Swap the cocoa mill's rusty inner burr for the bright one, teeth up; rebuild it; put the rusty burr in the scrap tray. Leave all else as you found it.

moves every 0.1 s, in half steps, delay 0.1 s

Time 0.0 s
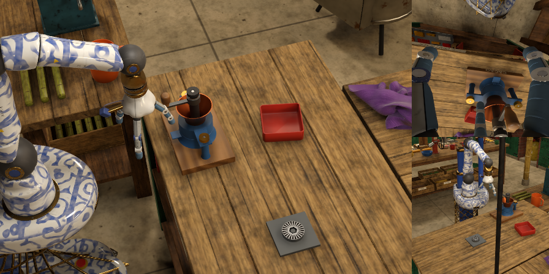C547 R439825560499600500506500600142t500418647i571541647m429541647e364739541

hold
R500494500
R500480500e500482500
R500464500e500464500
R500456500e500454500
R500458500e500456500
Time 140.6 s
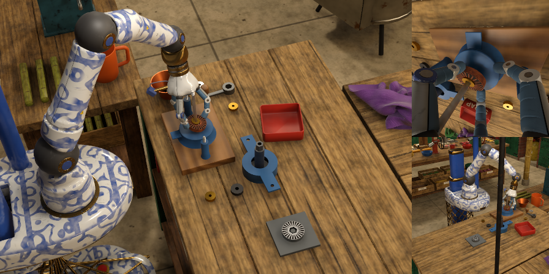C547 R468851594514594469526526593056t500464646i528517646m466521647e422741562

R501496498498498499500
hold
R501496498498498499500i491492496
R501494496500490498500
R500494494500482498500
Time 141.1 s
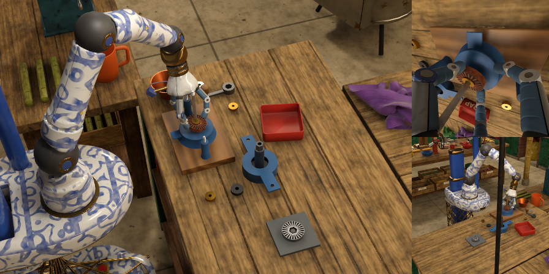C547 R468851594515594469524527593057t500463646i527517646m466520647e422741562

R501494496500494498500
R504494499498512499500
R506494500498524499500t499515495i492491497
R506494500498522499500
R503494497500506498500t499516495i491496498
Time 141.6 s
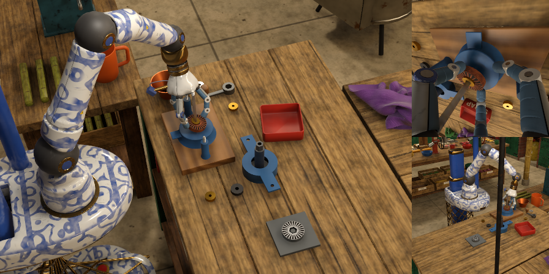C547 R468850594513594468529527592055t500464646i528514646m467521646e422741562

R499494496500488498500t500513496i488495495m515482493
R499494496500486498500
Rt500514495i494498497
Rt500514496i499500500m516480493
hold
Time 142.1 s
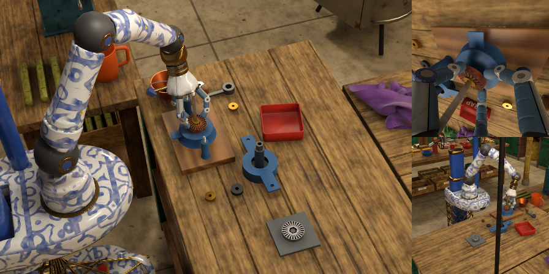C547 R468850594515594469525527593043t500465646i513508640m468522646e421741561

R500496500500498500500t500513496m514481493
R500496498500488500500
R497496497500482498500
R500494498500496498500m515480493
R502494501500514500500
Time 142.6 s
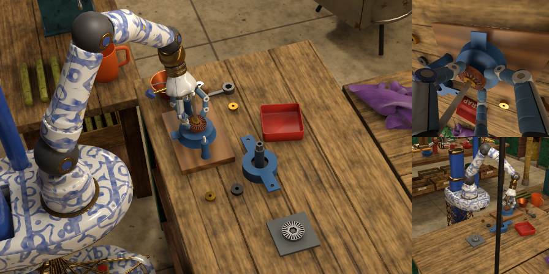C547 R468850593518594470518527595044t500464646i514508641m469522646e420740561

R505496503498524500500t500515495
R505496503498522500500t500514496m513480494
R500496502500506500500
R497496497500488498500
R497496497500486498500
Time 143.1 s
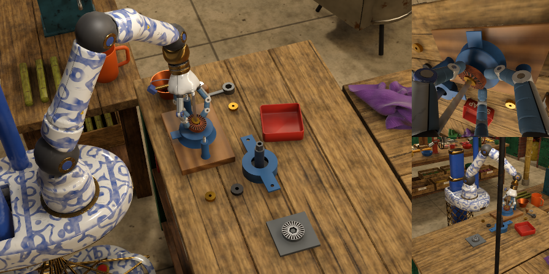C547 R469850594513594468529527592043t500464646i514508641m470522646e422741562

Rt500515495m512480493
hold
Rt500513496
R500496500500498500500
R500496498500488500500
R497494497500482500500
R500494498500496498500
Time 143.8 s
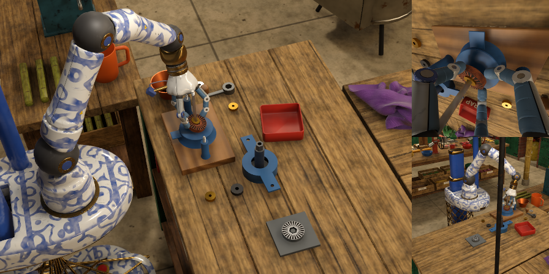C547 R468850594516594469522527594043t500464646i514508641m470522646e421740561

R502496501500514500500t500514495m513480493
R505498505500524500500
R505498503498522500500
R500496500500504500500
R498496499500488500500t500514496m513479493
